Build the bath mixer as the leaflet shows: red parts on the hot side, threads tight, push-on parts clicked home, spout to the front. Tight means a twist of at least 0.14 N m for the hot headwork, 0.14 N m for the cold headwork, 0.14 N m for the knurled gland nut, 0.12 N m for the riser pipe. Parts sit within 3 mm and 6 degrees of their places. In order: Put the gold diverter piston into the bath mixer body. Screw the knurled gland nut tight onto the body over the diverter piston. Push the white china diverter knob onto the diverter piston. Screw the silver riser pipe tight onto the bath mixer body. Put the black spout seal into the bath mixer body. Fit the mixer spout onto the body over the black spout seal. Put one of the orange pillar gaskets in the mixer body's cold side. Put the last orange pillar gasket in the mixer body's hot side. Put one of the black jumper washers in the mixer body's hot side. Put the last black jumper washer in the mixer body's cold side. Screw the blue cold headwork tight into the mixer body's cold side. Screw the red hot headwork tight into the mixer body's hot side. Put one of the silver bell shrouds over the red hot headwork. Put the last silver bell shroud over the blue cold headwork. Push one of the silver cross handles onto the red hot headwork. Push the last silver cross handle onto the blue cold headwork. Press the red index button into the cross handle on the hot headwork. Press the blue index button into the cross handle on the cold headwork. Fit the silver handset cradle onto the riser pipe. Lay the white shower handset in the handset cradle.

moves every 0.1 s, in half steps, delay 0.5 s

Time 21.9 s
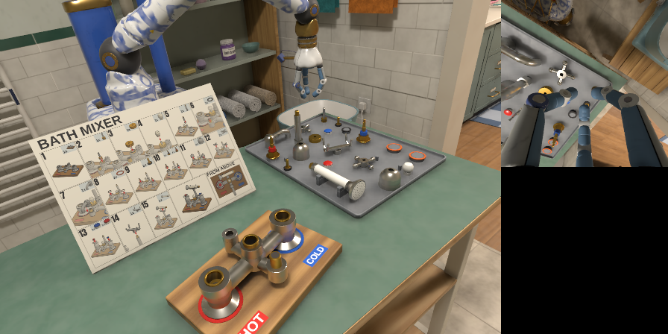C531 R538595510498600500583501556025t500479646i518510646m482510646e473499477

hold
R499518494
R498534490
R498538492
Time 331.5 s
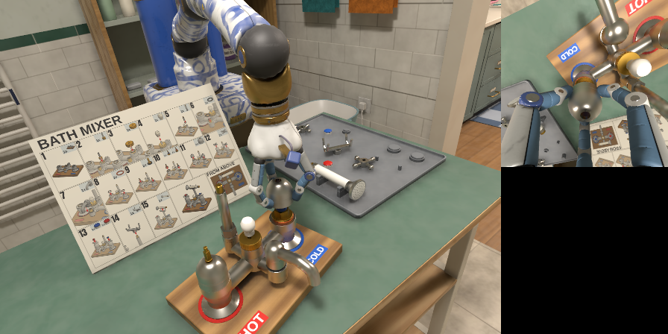C531 R500589369501600498404501527042t500472646i526515646m475515646e471509444

R500512500
R500514500
R500516500
R500518500
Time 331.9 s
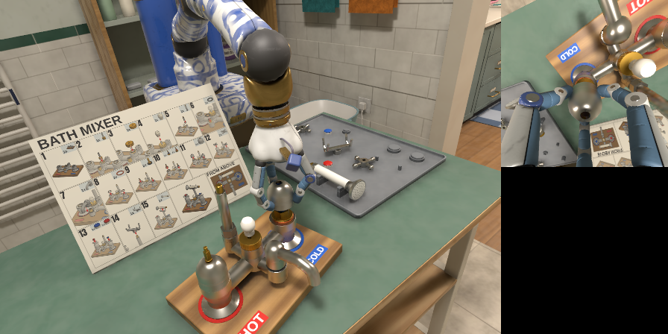C531 R500591369500600498404501527042t500472646i525515646m474515646e470508444

R500516500
R500516500
R500516500
R500512500
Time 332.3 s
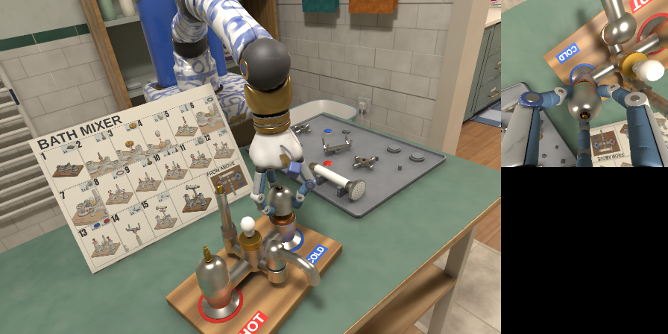C531 R500594369501600498404501527042t500472646i525515646m474515646e470509443

R500508502
hold
hold
hold
